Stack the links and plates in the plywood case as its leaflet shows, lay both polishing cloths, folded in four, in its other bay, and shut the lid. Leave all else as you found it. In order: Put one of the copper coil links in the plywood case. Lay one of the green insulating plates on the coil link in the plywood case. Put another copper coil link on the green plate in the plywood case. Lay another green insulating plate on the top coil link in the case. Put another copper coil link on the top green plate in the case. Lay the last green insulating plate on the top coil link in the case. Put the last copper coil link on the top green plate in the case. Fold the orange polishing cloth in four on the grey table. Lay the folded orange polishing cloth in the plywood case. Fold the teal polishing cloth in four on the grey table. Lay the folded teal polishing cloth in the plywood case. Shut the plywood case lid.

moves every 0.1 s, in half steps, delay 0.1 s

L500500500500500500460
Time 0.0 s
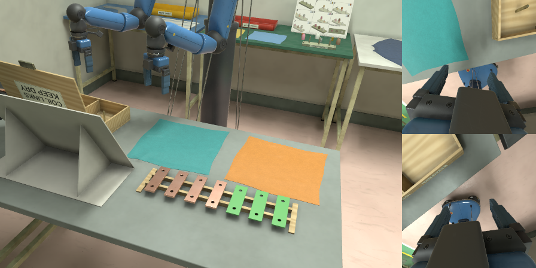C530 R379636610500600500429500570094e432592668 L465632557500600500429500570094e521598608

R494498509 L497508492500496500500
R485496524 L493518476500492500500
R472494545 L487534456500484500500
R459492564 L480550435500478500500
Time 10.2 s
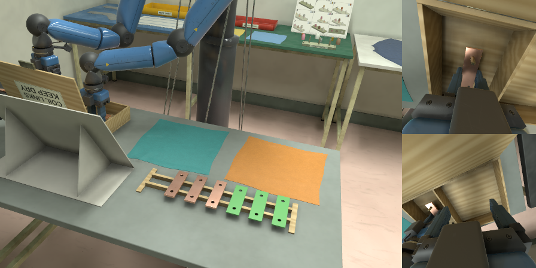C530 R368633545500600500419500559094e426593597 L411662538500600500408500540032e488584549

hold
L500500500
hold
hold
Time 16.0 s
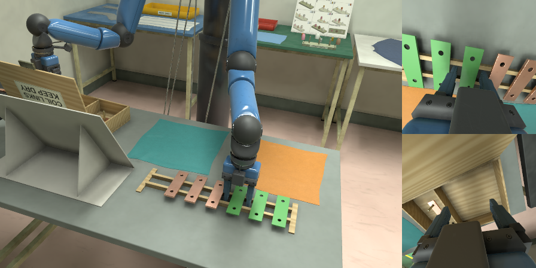C530 R368633545500600500419500559094e426593597 L536664438500600500405500531047e538591517

hold
hold
L500496500
L500476500
L497454502
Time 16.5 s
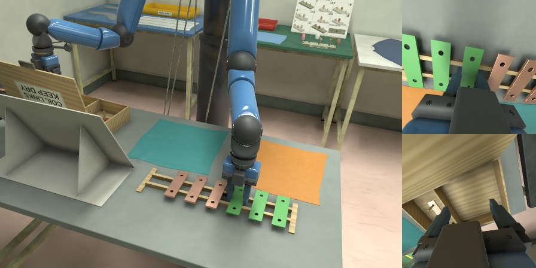C530 R368633545500600500419500559094e426593597 L536663438500600500405500531035e538591517

L484436515
L468428527
L452448539
L440474547503502500500
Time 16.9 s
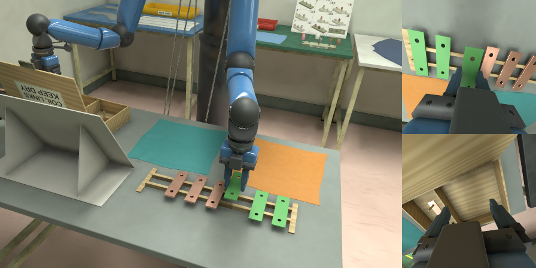C530 R368633545500600500419500559094e426593597 L533650441500600499405501531035e537593521

L434492552
L432498553
L434500555500502500500
L434500552
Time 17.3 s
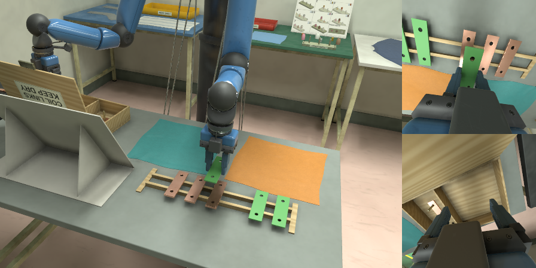C530 R368633545500600500419500559094e426593597 L519647452501600500405500532035e534596530

L434500552
L432500553501502502500
L434500552
L434500552
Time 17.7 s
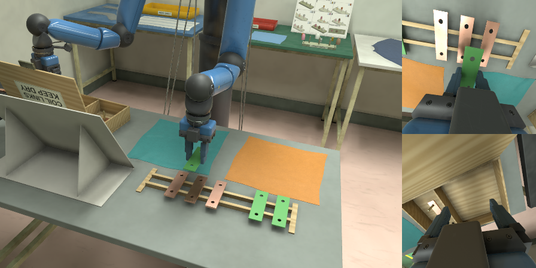C530 R368633545500600500419500559094e426593597 L504647464501600500406501533035e532598538

L435500554
L435500554501502502500
L434498552
L432500553500502500500
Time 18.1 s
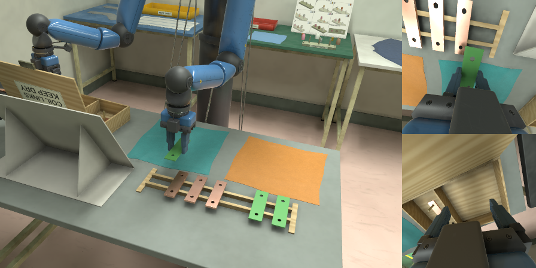C530 R368633545500600500419500559094e426593597 L491647475501600500406501534035e531599543

L434500552
L434500552
L434500552501502502500
L434500552
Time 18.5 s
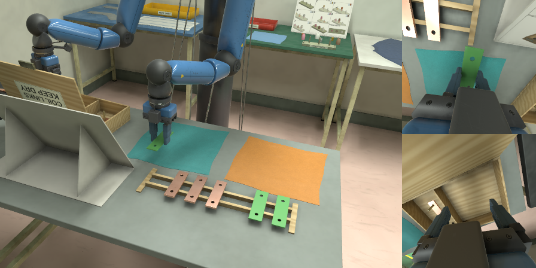C530 R368633545500600500419500559094e426593597 L474647488501600500406501535035e529599546

L434498552
L432498553501502502500
L432498553
L434500552500502500500
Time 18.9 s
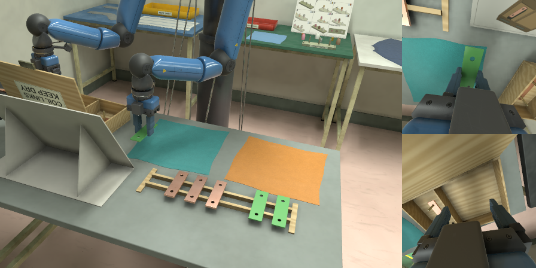C530 R368633545500600500419500559094e426593597 L460647500500600500407500536035e524598546

L434500552
L434498552
L432498553501502502500
L434500552
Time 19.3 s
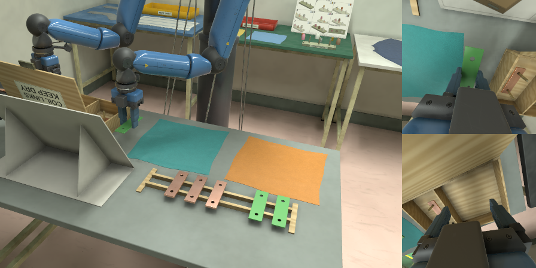C530 R368633545500600500419500559094e426593597 L445647512501600500407501537035e517597546

L434500552
L434498552
L432498553500502503500
L436498551
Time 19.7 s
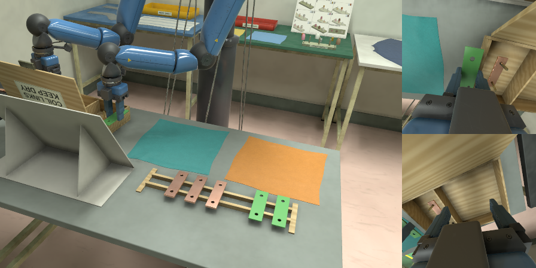C530 R368633545500600500419500559094e426593597 L430647524501600500407501538035e506593547

L448498544500502500500
L460498533
L478498517
hold
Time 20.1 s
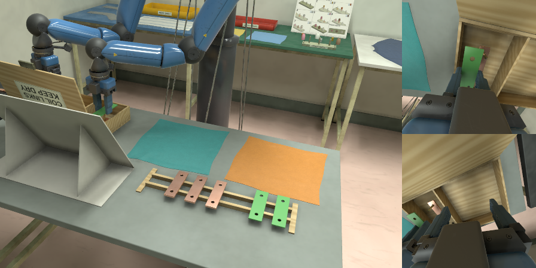C530 R368633545500600500419500559094e426593597 L418647534500600500408501539035e497589549

hold
hold
hold
hold
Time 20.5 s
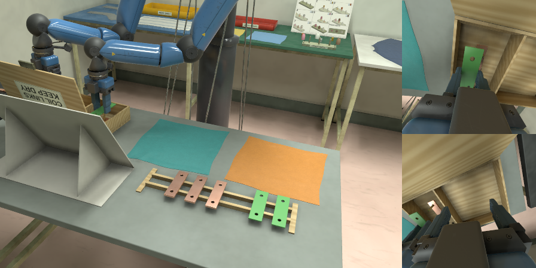C530 R368633545500600500419500559094e426593597 L417647535500600500408500539035e496589549

hold
L488510507
L475518514
L472520513500502500500
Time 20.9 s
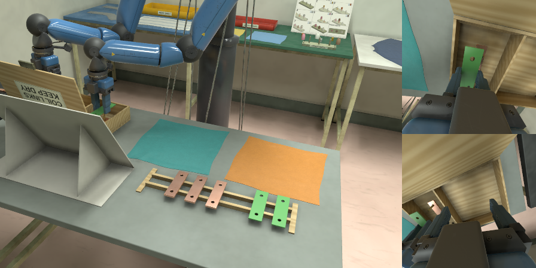C530 R368633545500600500419500559094e426593597 L416648535500600500408500539035e495588549

L474518512
L485516506
L496512501
L501516502
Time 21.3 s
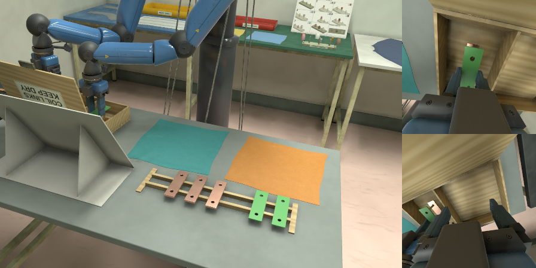C530 R368633545500600500419500559094e426593597 L411652538500600500408500540035e490585549

L501520502
L500530500
L500540500
L500536500
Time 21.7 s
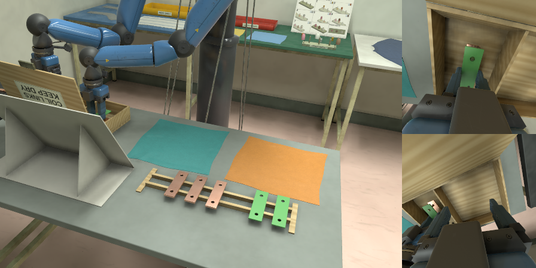C530 R368633545500600500419500559094e426593597 L411656538500600500408500540035e489584549

L500528500
L500516500
hold
hold
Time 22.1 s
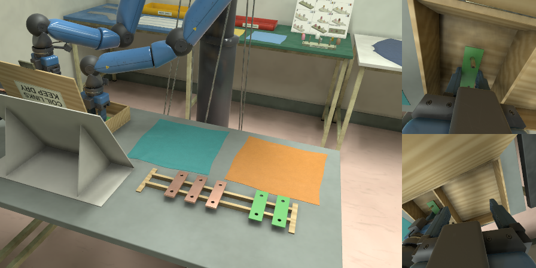C530 R368633545500600500419500559094e426593597 L411664538500600500408500540035e487583549

hold
hold
L500498500500500500511
hold
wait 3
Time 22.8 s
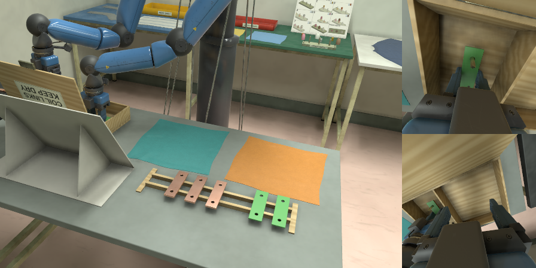C530 R368633545500600500419500559094e426593597 L411664538500600500408500540036e487583549

hold
L500488500500500500508
L500464500
L510440493
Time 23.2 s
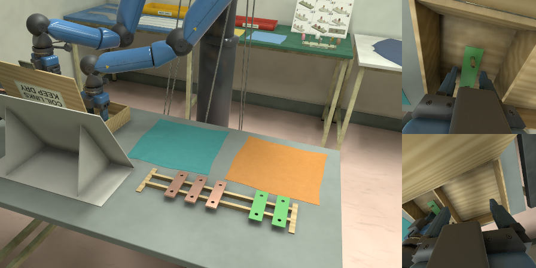C530 R368633545500600500419500559094e426593597 L411663538500600500408500540054e487584549

L524422479
L542432459500498500500
L563466438
L576492425502496499500
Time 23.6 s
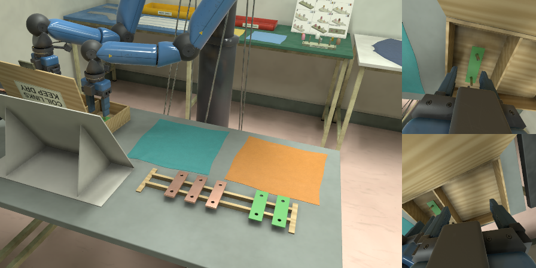C530 R368633545500600500419500559094e426593597 L416648533499600500408500539054e495588548

L578500421
L578500421499498498500
L580500423499496498500
L578500424
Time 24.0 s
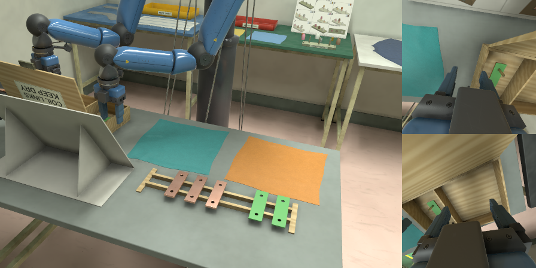C530 R368633545500600500419500559094e426593597 L433647515500600500407499537054e507593544

L577500422500498500500
L578500421500496500500
L580500423
L577500422497498500500
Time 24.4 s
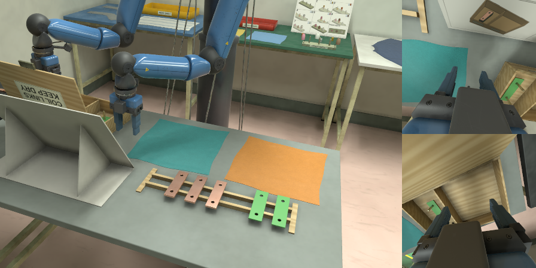C530 R368633545500600500419500559094e426593597 L450647498499600501406499535054e517596541

L577500422497496500500
L577500422
L577500422499498498500
L577502422499496498500
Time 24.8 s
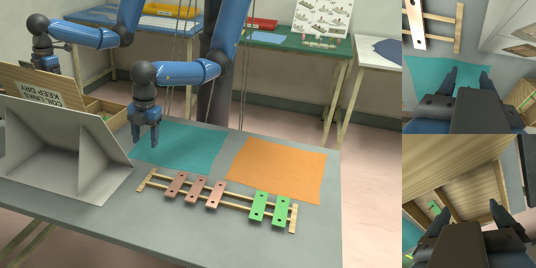C530 R368633545500600500419500559094e426593597 L467647480499600500406499533054e522597538

L575508424
L572518429
L565528436
L552534449
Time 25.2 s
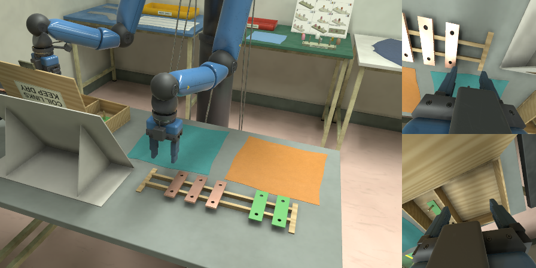C530 R368633545500600500419500559094e426593597 L483649463499600500405499531054e525595532

L537534462
L522524476
L510510490500498500500
L502502499
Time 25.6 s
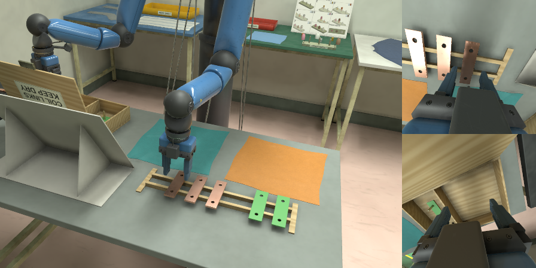C530 R368633545500600500419500559094e426593597 L492656455499600500405499531054e526594527

hold
hold
hold
hold
L498514494499502498500
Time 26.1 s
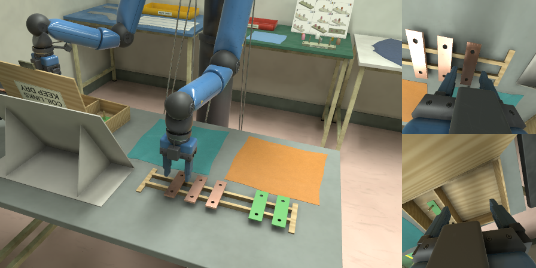C530 R368633545500600500419500559094e426593597 L492657454499600500405499531054e526594526

L496528488
L496530491
L500524497
L500514500
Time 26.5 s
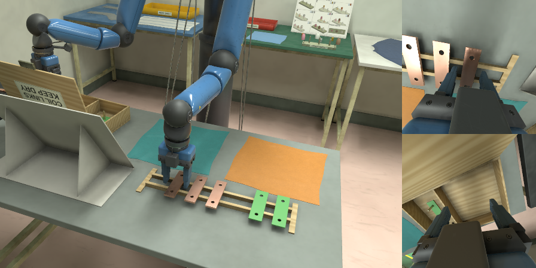C530 R368633545500600500419500559094e426593597 L492662452500600500405500531054e525593524

hold
hold
L500498500500500500468
hold
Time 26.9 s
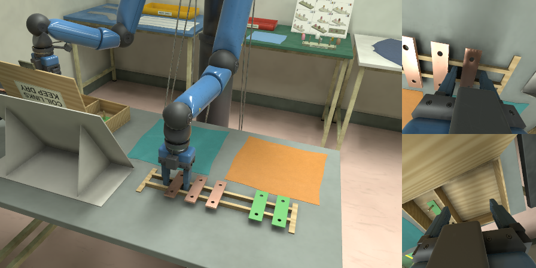C530 R368633545500600500419500559094e426593597 L492663452500600500405500531054e525593524

hold
hold
hold
hold
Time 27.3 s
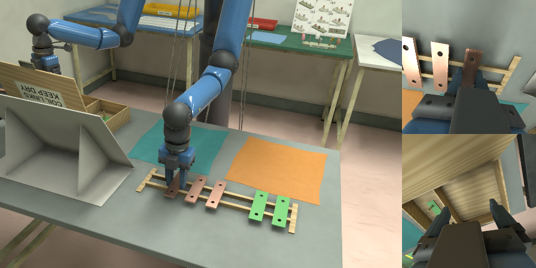C530 R368633545500600500419500559094e426593597 L492663452500600500405500531032e525593524

L501494502
L500474500
L497450502
L483432518
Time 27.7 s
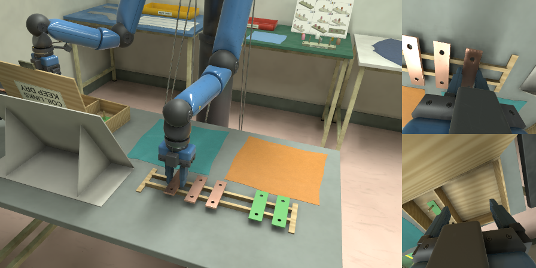C530 R368633545500600500419500559094e426593597 L492660452500600500405500531032e525593524

L469428536500502500500
L456450551
L444476562500502500500
L439492566
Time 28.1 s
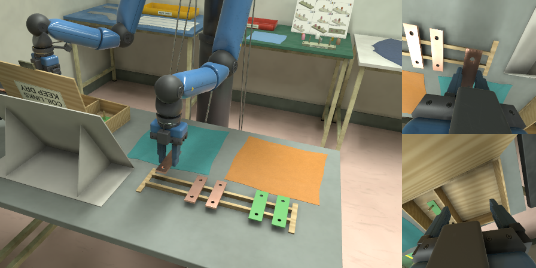C530 R368633545500600500419500559094e426593597 L484647461500600500405500532032e524595529

L438498564500502500500
L441500564
L441498564501502502500
L442498566501502502500
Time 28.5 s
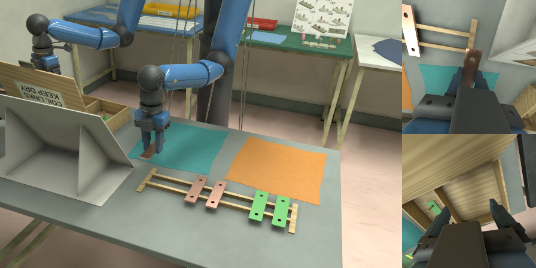C530 R368633545500600500419500559094e426593597 L470647476500600499406501534032e522596536

L442500566500502500500
L439498566500502500500
L438498564501502502500
L438498564501504502500
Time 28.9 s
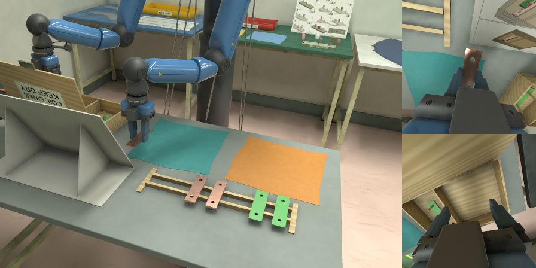C530 R368633545500600500419500559094e426593597 L459647489501600499406501535032e520596540

L441498564
L442498566
L442498566500502500500
L441498564
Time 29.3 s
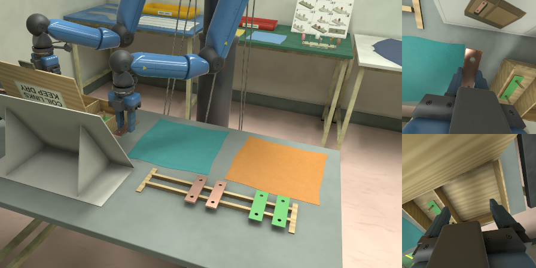C530 R368633545500600500419500559094e426593597 L444647505500600499407501537032e515596543

L439498566501502502500
L438498564501502502500
L441498564500502500500
L441496564500502500500
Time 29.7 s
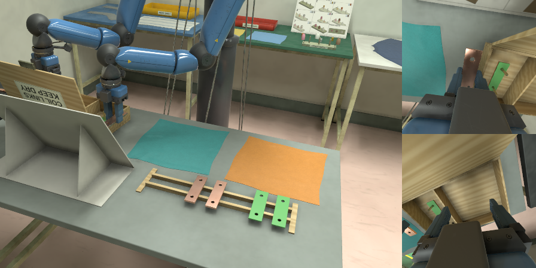C530 R368633545500600500419500559094e426593597 L431647520500600499408501538032e507594545

L442496563501502502500
L451498554501502502500
L463498540
L481498522
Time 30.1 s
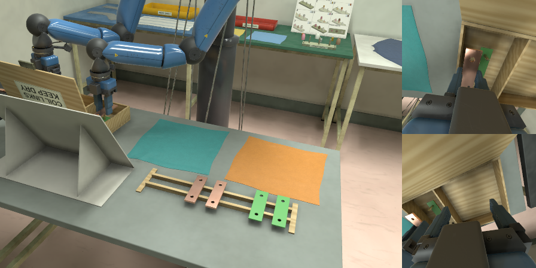C530 R368633545500600500419500559094e426593597 L419647533500600499408501539032e498590548

L495498506
hold
hold
hold
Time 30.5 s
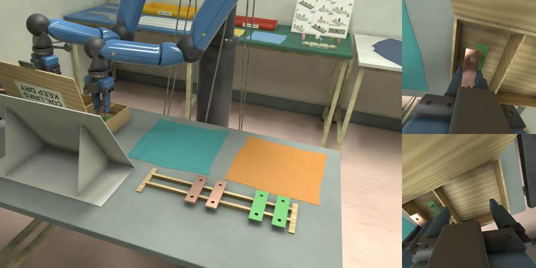C530 R368633545500600500419500559094e426593597 L417647535500600500408500539032e496589549

hold
hold
L488506504
L474516509
L471518512502502499500
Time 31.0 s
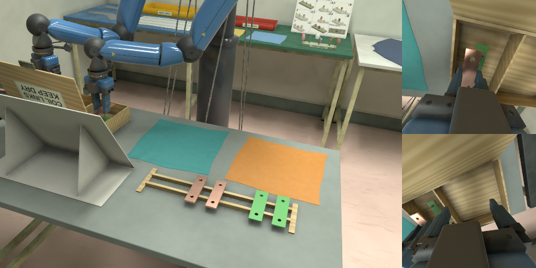C530 R368633545500600500419500559094e426593597 L416648535500600500408500539032e495588549

L474516512
L485514506
L496512501
L500514500
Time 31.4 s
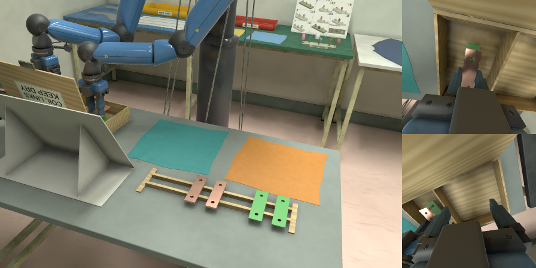C530 R368633545500600500419500559094e426593597 L411652537501600500408501540032e489585549

L503518500
L500524500
L500532500
L500530500
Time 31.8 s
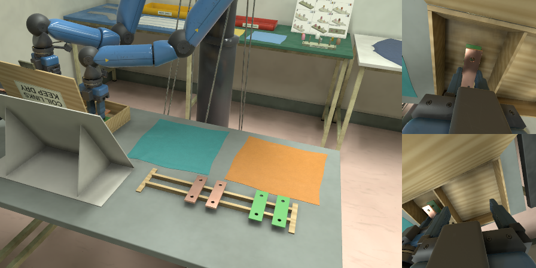C530 R368633545500600500419500559094e426593597 L411657537500600500408500540032e489584549

L501524502
hold
hold
L502498499
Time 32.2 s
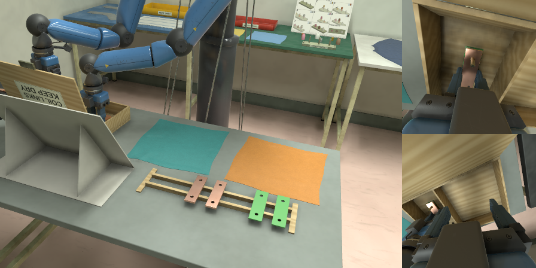C530 R368633545500600500419500559094e426593597 L411662537501600500408500540032e487583549

hold
L500500500500500500511
hold
hold
hold
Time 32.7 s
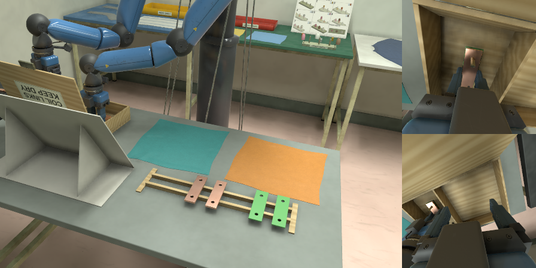C530 R368633545500600500419500559094e426593597 L411662537500600500408500540032e487583549

L501496502500500500511
L500476500
L505454496
L524436485
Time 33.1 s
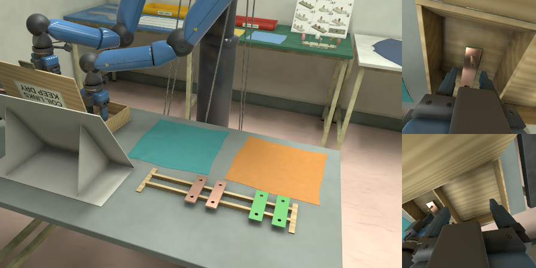C530 R368633545500600500419500559094e426593597 L411661537500600500408500540054e488584549

L546432468500498500500
L573456448
L595486434499498498500
L605500426
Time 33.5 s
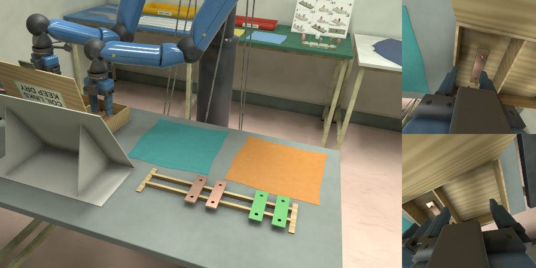C530 R368633545500600500419500559094e426593597 L418648532500600500408499540054e499590547

L604502425500498500500
L605502426
L605502426499498498500
L605502426499496498500
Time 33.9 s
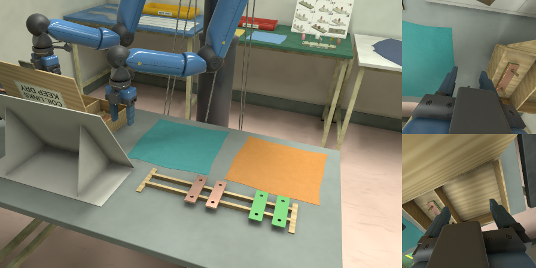C530 R368633545500600500419500559094e426593597 L443647514499600500408499538054e516596546

L605500426
L605500426499498498500
L605502426
L605502426499498498500
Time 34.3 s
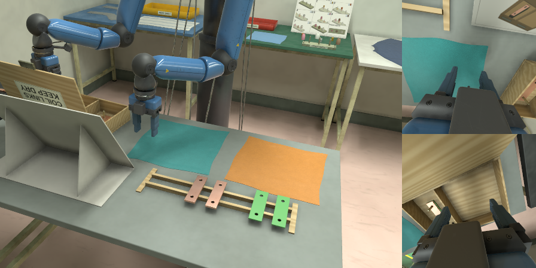C530 R368633545500600500419500559094e426593597 L463647499499600500407499537054e528599547

L604500425499496498500
L605502426
L605502426
L604502425499498498500
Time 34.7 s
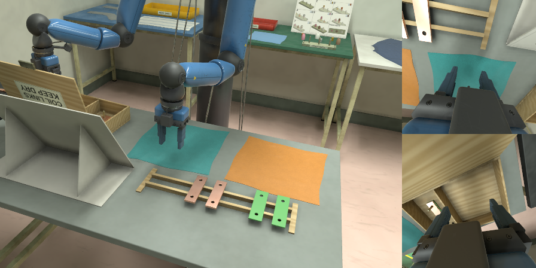C530 R368633545500600500419500559094e426593597 L488647480499600500406499535054e533599546

L604500425
L605500426499498498500
L605500426
L605500424499496498500
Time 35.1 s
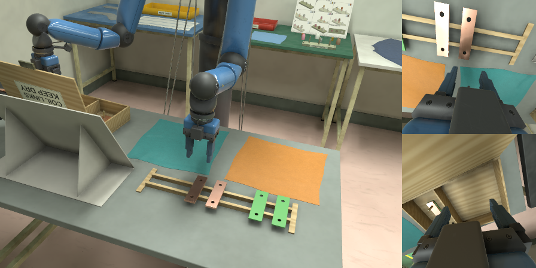C530 R368633545500600500419500559094e426593597 L511647464499600500406499533054e534598540

L604502425
L600506427
L596512431500498500500
L583524440
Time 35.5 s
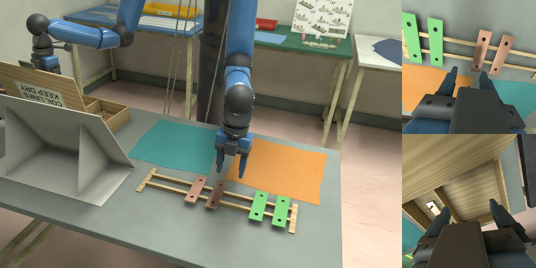C530 R368633545500600500419500559094e426593597 L530648449499600500405500532054e538595527

L568534451
L552536463
L538530474
L520518487
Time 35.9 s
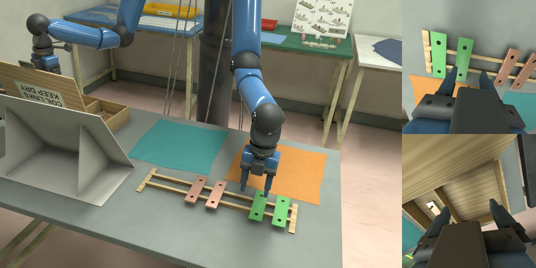C530 R368633545500600500419500559094e426593597 L547654437499600500405499531054e543590516

L508504497499500498500
hold
L498500501
hold
